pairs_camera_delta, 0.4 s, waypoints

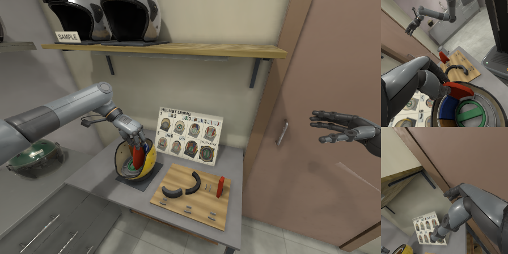R 384 -1 416, -87 -5 50, 43 -58 69, 96, tips 17 -13 122, 29 106 123, 6 107 125, -18 107 121. L -227 79 595, 13 82 56, -95 -7 32, 6, tips 17 -32 124, 24 -54 125, 6 -55 125, -14 -43 56. Base. Camera 613, 0 -83 -55

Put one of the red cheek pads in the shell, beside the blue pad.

R: position x=+0 y=-1 z=-1 rotation rx=+0.0 ry=+0.0 rz=+0.0 | L: position x=+3 y=+7 z=+7 rotation rx=+0.5 ry=+0.9 rz=-0.6 grip=-6 thumb thumb_x=+2 thumb_y=-13 thumb_z=-4 index index_x=-1 index_y=+8 index_z=-3 middle middle_x=+0 middle_y=+5 middle_z=-3 ring ring_x=+0 ring_y=+0 ring_z=+0 | base forward=+0 left=+0 turn_left=+0.0
